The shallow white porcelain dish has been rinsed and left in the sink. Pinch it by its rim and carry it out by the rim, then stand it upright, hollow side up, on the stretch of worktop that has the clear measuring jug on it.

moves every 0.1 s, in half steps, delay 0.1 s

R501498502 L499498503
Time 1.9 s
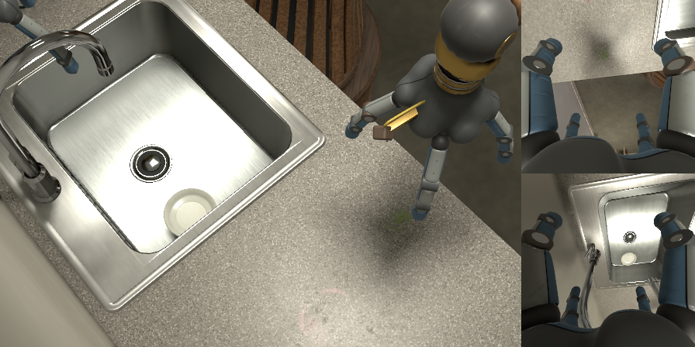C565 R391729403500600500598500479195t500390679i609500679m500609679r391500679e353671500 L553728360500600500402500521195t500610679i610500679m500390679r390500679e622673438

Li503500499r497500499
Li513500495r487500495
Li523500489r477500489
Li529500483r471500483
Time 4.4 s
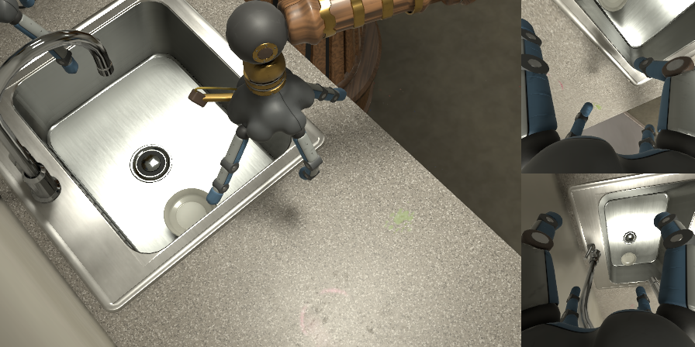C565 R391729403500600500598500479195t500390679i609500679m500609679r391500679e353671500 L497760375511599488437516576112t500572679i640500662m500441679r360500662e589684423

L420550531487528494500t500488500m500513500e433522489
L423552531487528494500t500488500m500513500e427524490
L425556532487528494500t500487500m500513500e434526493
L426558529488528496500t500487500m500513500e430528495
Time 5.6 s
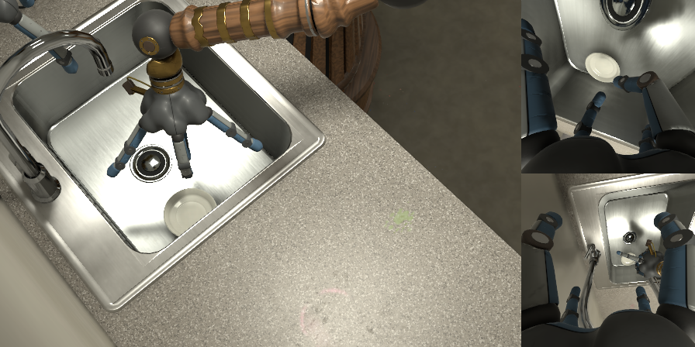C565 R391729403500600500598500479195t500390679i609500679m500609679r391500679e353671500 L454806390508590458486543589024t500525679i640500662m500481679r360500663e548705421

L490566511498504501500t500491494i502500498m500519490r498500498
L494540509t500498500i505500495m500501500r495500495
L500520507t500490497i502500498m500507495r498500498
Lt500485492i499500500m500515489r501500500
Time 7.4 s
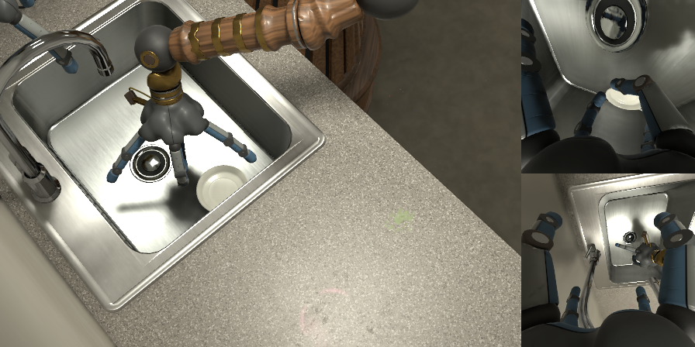C565 R391729403500600500598500479195t500390679i609500679m500609679r391500679e353671500 L451819392506590456488544589019t500519679i638500664m500480679r362500664e543714423

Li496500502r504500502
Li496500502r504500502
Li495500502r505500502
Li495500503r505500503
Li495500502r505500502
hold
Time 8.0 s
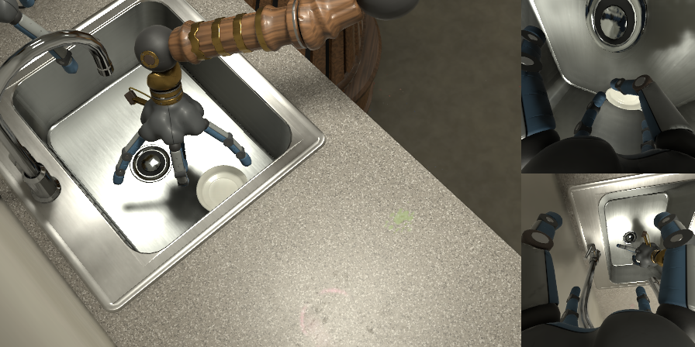C565 R391729403500600500598500479195t500390679i609500679m500609679r391500679e353671500 L451819392506590456488544589019t500519679i629500669m500480679r371500669e543714423

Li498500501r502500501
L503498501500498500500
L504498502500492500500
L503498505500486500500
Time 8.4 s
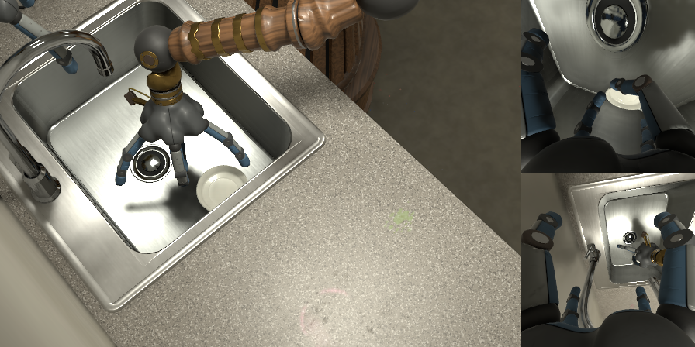C565 R391729403500600500598500479195t500390679i609500679m500609679r391500679e353671500 L451819392507590456487544589019t500519679i625500671m500480679r375500671e543714423

L504498507500478500500
L504498507500470500500e472512509
L504498507500468500500e468510509
L505498508500468500500e470514510
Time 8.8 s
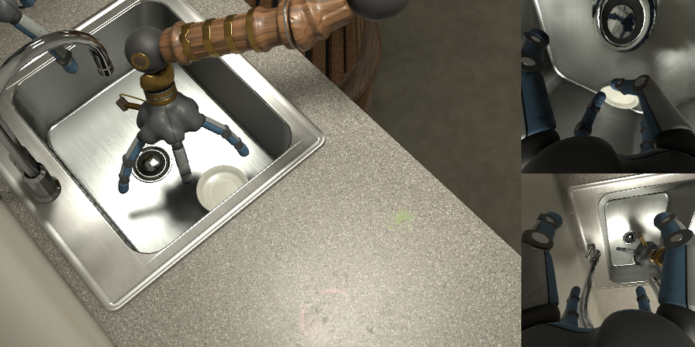C565 R391729403500600500598500479195t500390679i609500679m500609679r391500679e353671500 L452819393515590459470544585019t500519679i625500671m500480679r375500671e540716425

L507498507500468500500e478516510
L506498506500468500500e473514510
L506498506500468500500e473514510
L504498507500468500500e472516511
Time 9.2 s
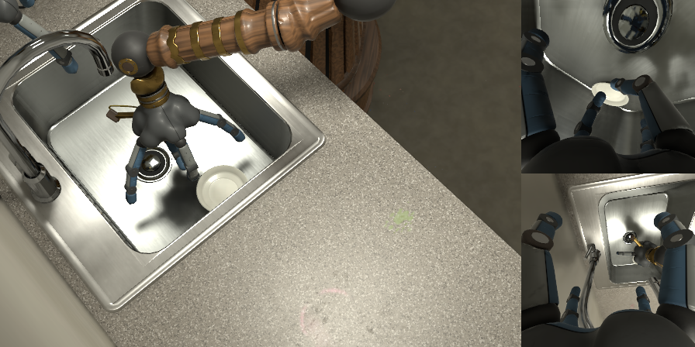C565 R391729403500600500598500479195t500390679i609500679m500609679r391500679e353671500 L453819395524590464450544575019t500519679i625500671m500480679r375500671e535719426

L506498506500468500500e476514511
L506498506500468500500e476514511
L506498506498468501500e476514511
L506498506500470500500e476512511
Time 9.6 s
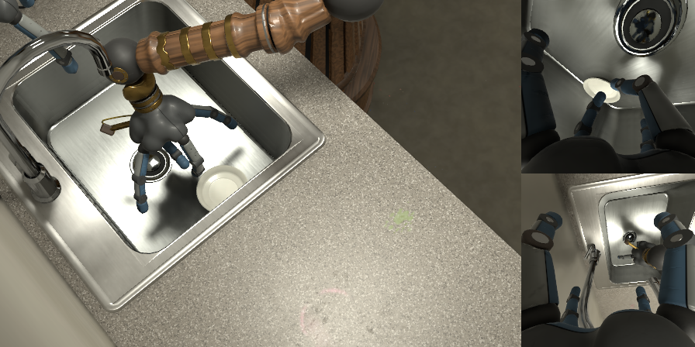C565 R391729403500600500598500479195t500390679i609500679m500609679r391500679e353671500 L455819396532590471433543560019t500519679i625500671m500480679r375500671e531721428

L506498506500474500500
L506498506500482500500
L504498502500492500500
hold
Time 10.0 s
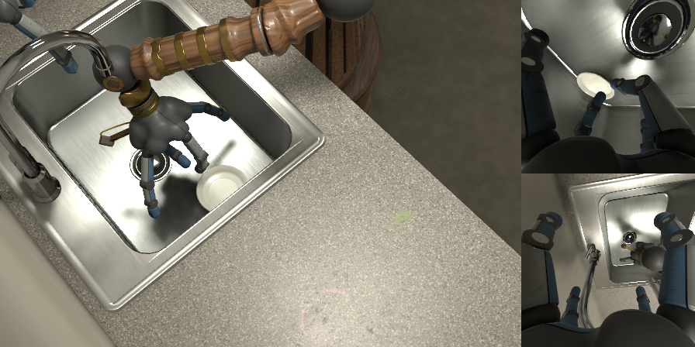C565 R391729403500600500598500479195t500390679i609500679m500609679r391500679e353671500 L455819397537590477424543548019t500519679i625500671m500480679r375500671e528723429

hold
L504504499
L509514496497500499500
L515524493
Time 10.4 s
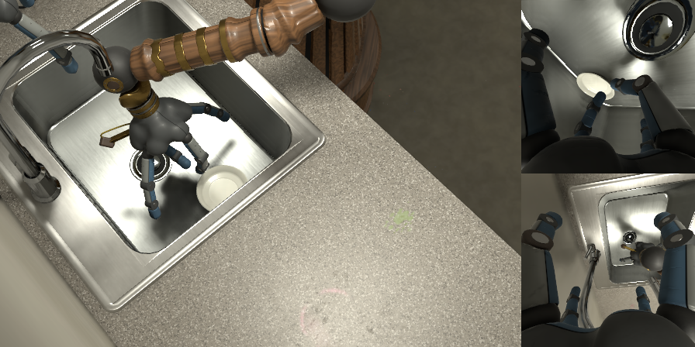C565 R391729403500600500598500479195t500390679i609500679m500609679r391500679e353671500 L456820397537590477424544548019t500519679i625500671m500480679r375500671e528723430

L518530491
L517530494
L514524496
L511516495
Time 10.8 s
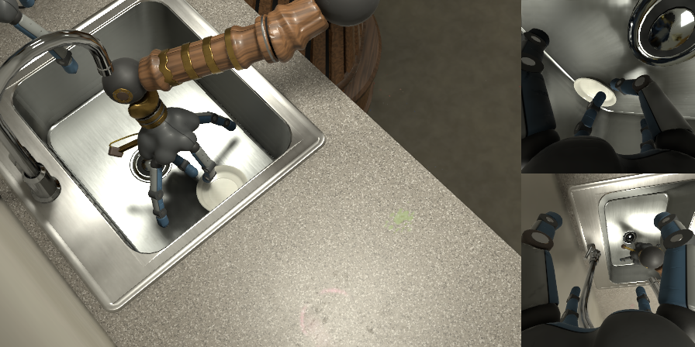C565 R391729403500600500598500479195t500390679i609500679m500609679r391500679e353671500 L459827395537590476424544548019t500519679i625500671m500480679r375500671e529727430

L508510497e495502503
L506506501
Lt500502501
Lt500504502
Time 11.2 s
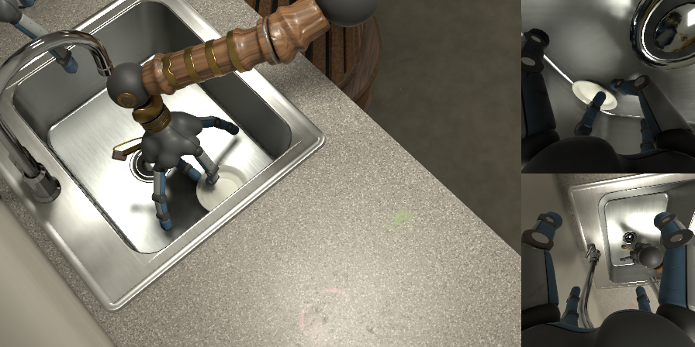C565 R391729404500600500598500479195t500390679i609500679m500609679r391500679e353671500 L460829394537590476424544548018t500518678i625500671m500480679r375500671e530728430

R503498501 Lt500506503
Lt500505502m500507499
L503500501t500496502m500514493
Lt500484494m500514492
Lm500514492
Lm500513491
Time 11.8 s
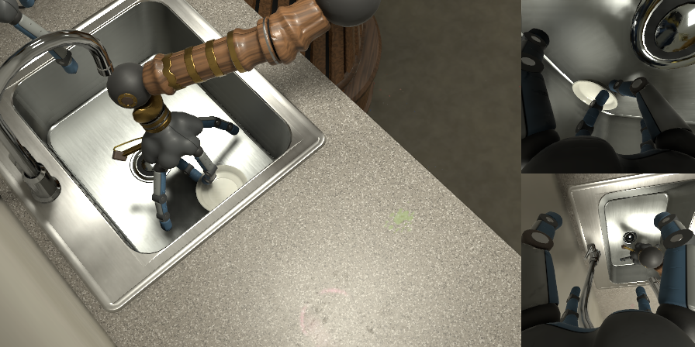C565 R391729403500600500598500479195t500390679i609500679m500609679r391500679e353671500 L460829394537590476424544548001t500513678i625500671m500492674r375500671e530728430

Lt500491495
hold
hold
Lm500511492
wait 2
L501492504499500498500
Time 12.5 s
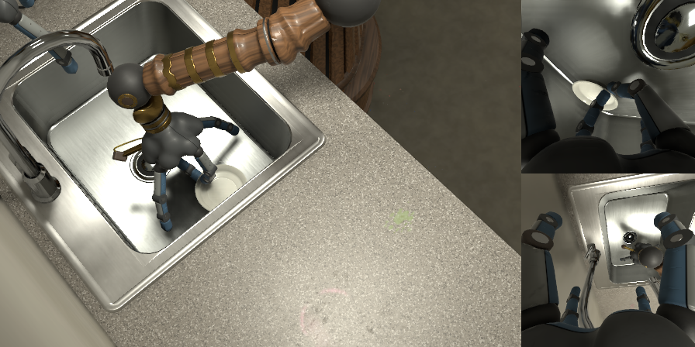C565 R391729403500600500598500479195t500390679i609500679m500609679r391500679e353671500 L460829394537590476424544548000t500510677i625500671m500492673r375500671e530728430

L497482507497500495500
L492470510493500490500
L488460510490500485500
L487456513490500480500
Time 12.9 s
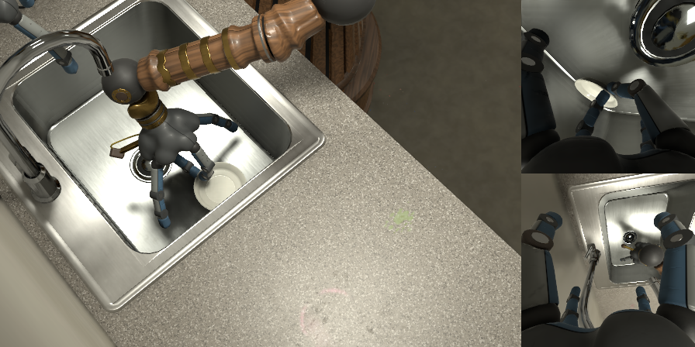C565 R391729403500600500598500479195t500390679i609500679m500609679r391500679e353671500 L459826395541588474426548547000t500510677i625500671m500492673r375500671e527726431

L487458513491500482500
L492468510491500487500e458486516
L497478507495500492500e469490511
L501488504e481498508
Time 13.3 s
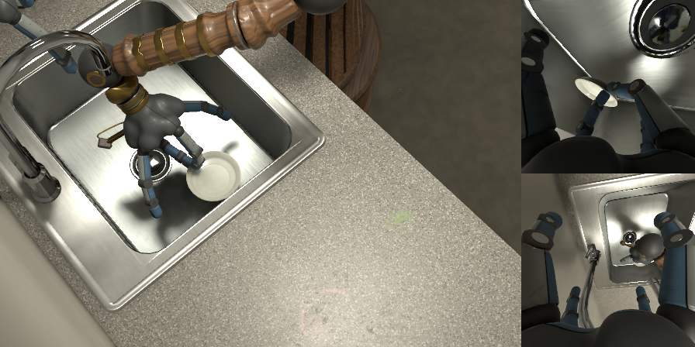C565 R391729403500600500598500479195t500390679i609500679m500609679r391500679e353671500 L456817397551580468432560543000t500510677i625500671m500491673r375500671e518723434

hold
hold
hold
L498486501497502499500
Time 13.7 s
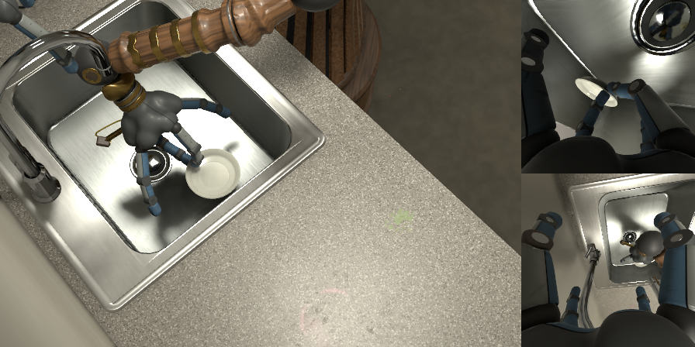C565 R391729403500600500598500479195t500390679i609500679m500609679r391500679e353671500 L456816397552579468433561542000t500510677i625500671m500491673r375500671e516722434

L496470501496506498500
L491444501495514496500
L491422501497520495500e498452489
L499406503497524495500e517438482
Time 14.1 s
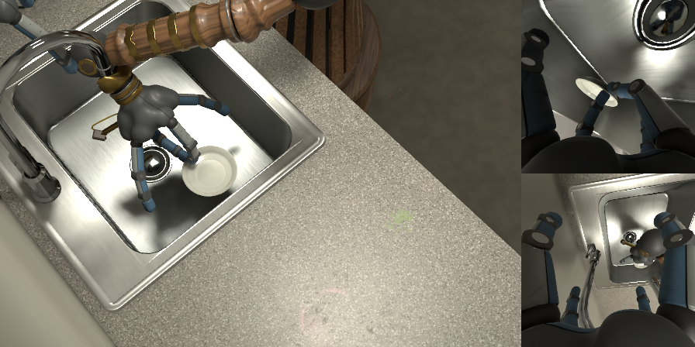C565 R391729403500600500598500479195t500390679i609500679m500609679r391500679e353671500 L455810397551577463437563545000t500510677i625500671m500491673r375500671e517718433

L512398504498526497500e534432475
L533400500499524498500e557432470
L552410492499522498500e571436470
L571430478502516499500e582446473
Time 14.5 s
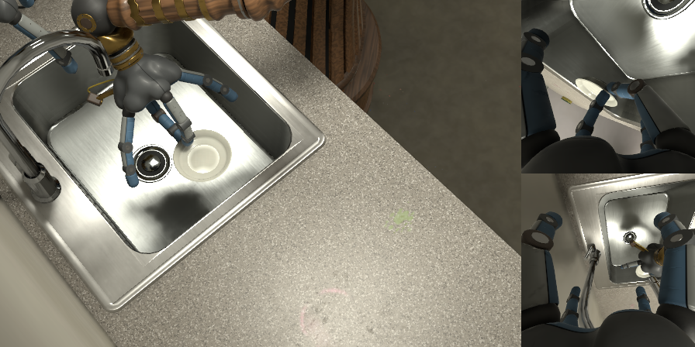C565 R391729403500600500598500479195t500390679i609500679m500609679r391500679e353672500 L457788396544576452448565555000t500510677i625500671m500491673r375500671e525703427

Re503500493 L583448463e586458478
L589470449503498501500e582478483
L587484439502492499500e569488489
L581494430500486500500e555494493
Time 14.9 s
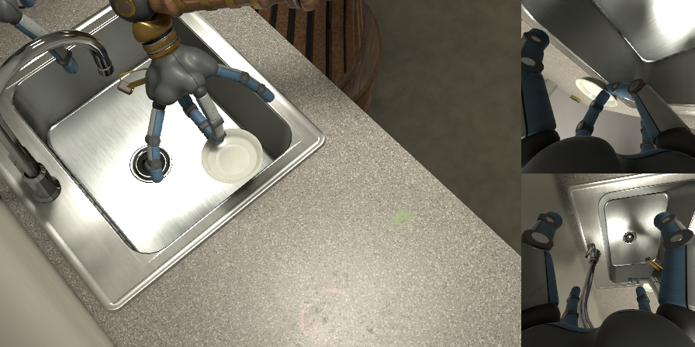C565 R391729403500600500598500479195t500390679i609500679m500609679r391500679e353671500 L473777388540576450452564559000t500510677i625500671m500491673r375500671e545693421

L576496427500482500500e547500496
L572498424501482502500e538506497
L567500420501482502500e528506499
L564500415501480502500e516514499
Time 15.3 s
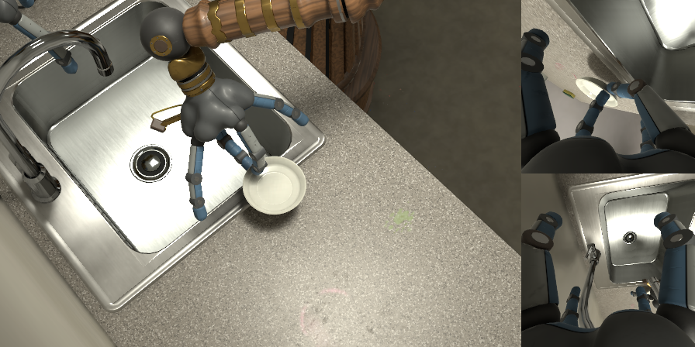C565 R391729403500600500598500479195t500390679i609500679m500609679r391500679e353671500 L490776372545577456445564554000t500510677i625500671m500491673r375500671e557692420

L560498413501480502500e507512500
L553502413501482504500e497518499
L545506418502484506500e488520500
L531516442501488504500
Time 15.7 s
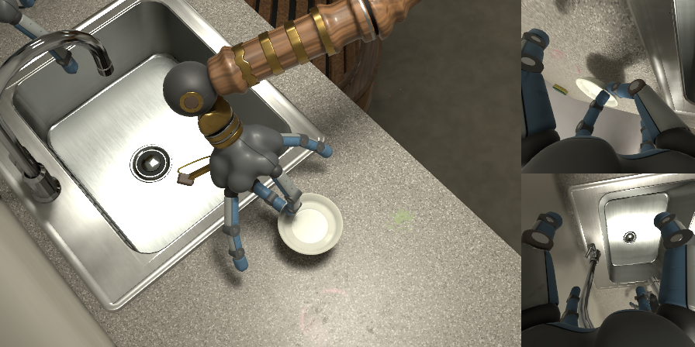C565 R391729403500600500598500479195t500390679i609500679m500609679r391500679e353671500 L503777353550579465436561546000t500510677i625500671m500491673r375500671e560694420

L516526470499494503500
L506528491
L502522499
L501520502
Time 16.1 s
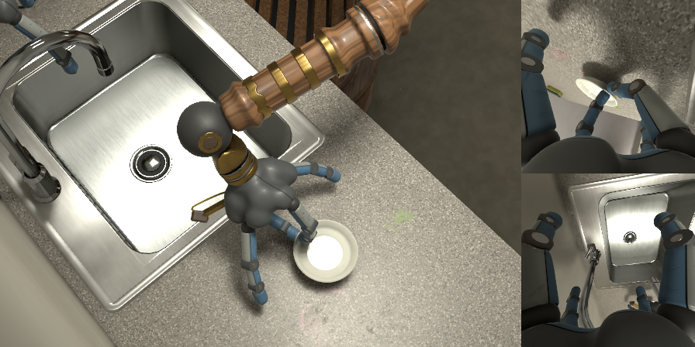C565 R391729403500600500598500479195t500390679i609500679m500609679r391500679e353671500 L507782344550581469431559542000t500510677i625500671m500491673r375500671e558698420

L502516503
L502508503
hold
hold
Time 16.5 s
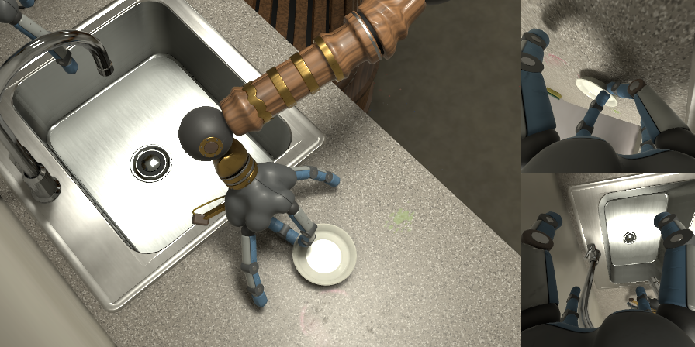C565 R391729403500600500598500479195t500390679i609500679m500609679r391500679e353671500 L507786344550581468432559542000t500510677i625500671m500491673r375500671e558701420

Lt500504500m500494500
Lt500506500
Lt500507500m500493500
Lm500493500
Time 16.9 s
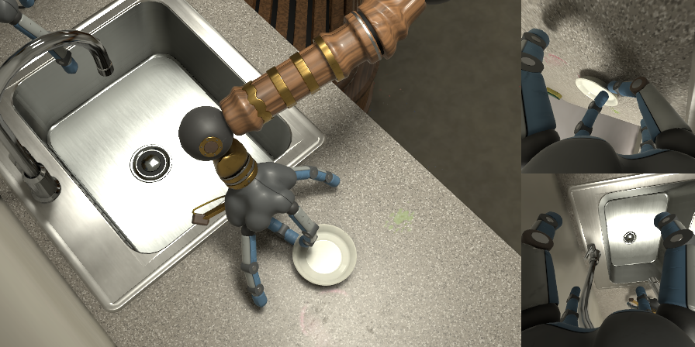C565 R391729403500600500598500479195t500390679i609500679m500609679r391500679e353671500 L507786344550580468432559542008t500514677i625500671m500487673r375500671e558701420

Lt500501501m500493500
Lm500493500
Lt500500502m500492502
Lt500500501m500490503
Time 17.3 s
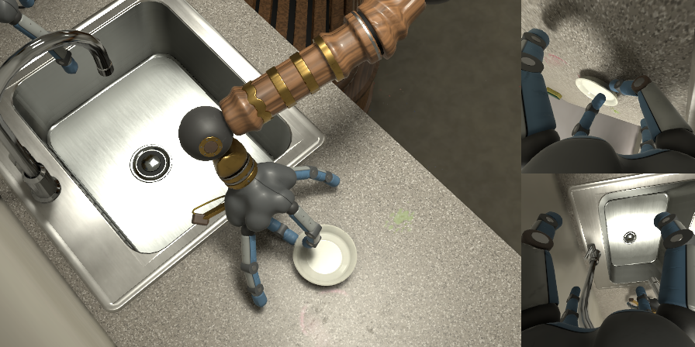C565 R391729403500600500598500479195t500390679i609500679m500609679r391500679e353671500 L507786344550580468432559542018t500517678i625500671m500479673r375500671e558701420

Lm500489504
Lt500501501m500489503
Lt500502501m500490502
Lm500490501
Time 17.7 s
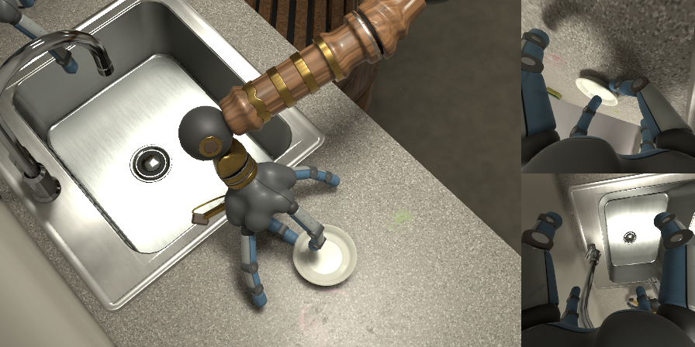C565 R391729403500600500598500479195t500390679i609500679m500609679r391500679e353671500 L507786344550580468432559542030t500516679i625500671m500466677r375500671e558701420

Lt500503501m500490501
Lt500504502m500493501
hold
L504502502
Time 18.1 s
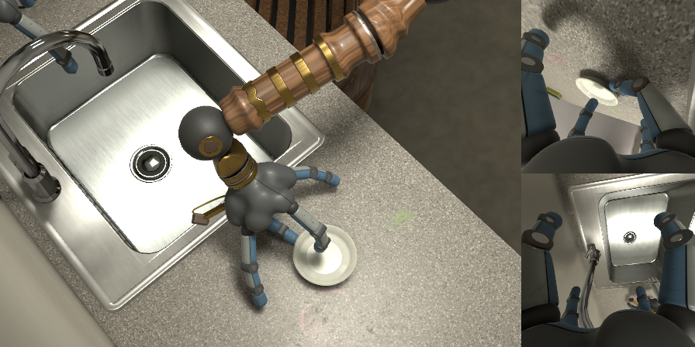C565 R391729403500600500598500479195t500390679i609500679m500609679r391500679e353671500 L507786344550580468432559542042t500517679i625500671m500456678r375500671e558701420

Lt500504502
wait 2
L498494504t500505502
L493486507
L484468513
Re505502492 L478452517t500499499e479476501
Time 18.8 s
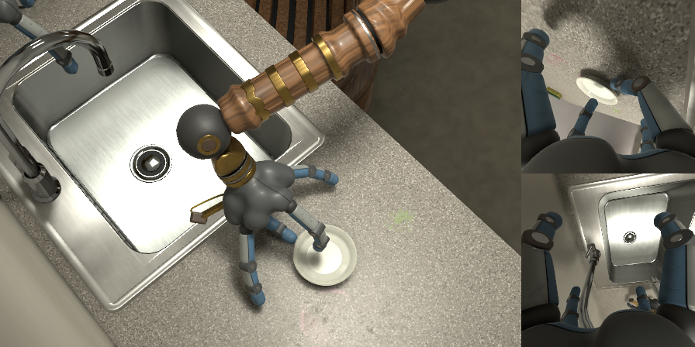C565 R391729403500600500598500479195t500390679i609500679m500609679r391500679e353671500 L506785344550581468432559542045t500520680i625500671m500455678r375500671e557700420

L473438520t500497498e478468500
L474430522t500497499e477470501
L476430518e478468503
L479440516t500499500
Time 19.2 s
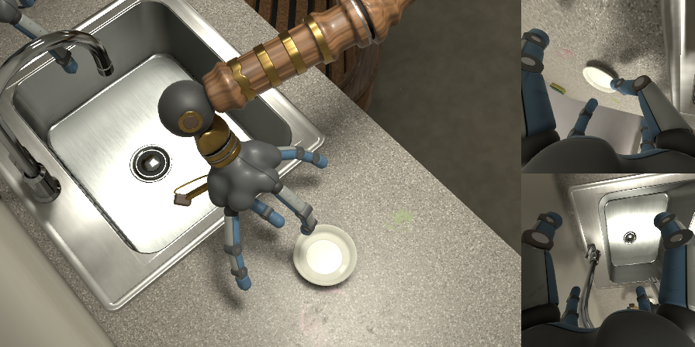C565 R391729403500600500598500479195t500390679i609500679m500609679r391500679e353671500 L500772348550580468432559542044t500519679i625500671m500455678r375500671e555693420

L486456511
L493472507
L498486504
hold
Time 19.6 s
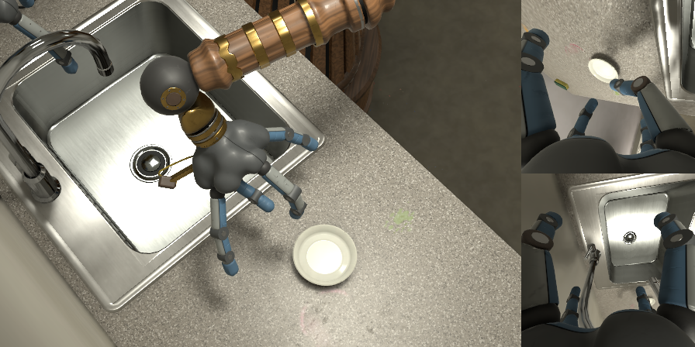C565 R391729403500600500598500479195t500390679i609500679m500609679r391500679e353671500 L496762351550581468432559543043t500518679i625500671m500455678r375500671e554688421

L504498502
hold
hold
hold
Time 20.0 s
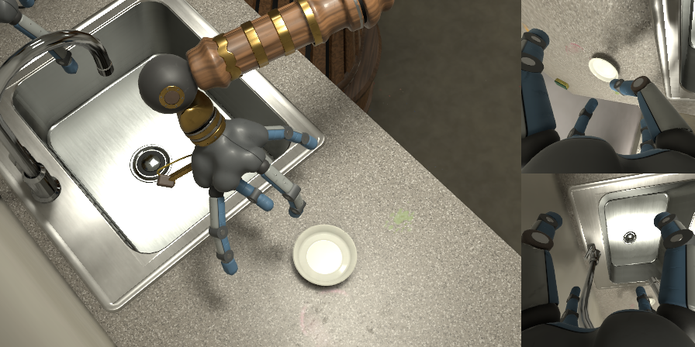C565 R391729403500600500598500479195t500390679i609500679m500609679r391500679e353671500 L496762351550581468432559542043t500518679i625500671m500455678r375500671e553688421

hold
hold
hold
hold
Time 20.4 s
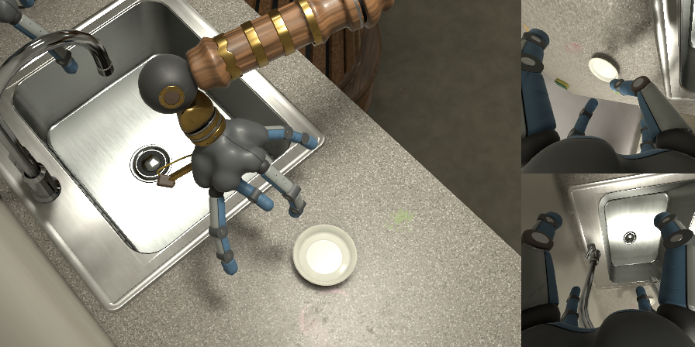C565 R391729403500600500598500479195t500390679i609500679m500609679r391500679e353671500 L496762351550580468432559542043t500518679i625500671m500455678r375500671e553688421

done
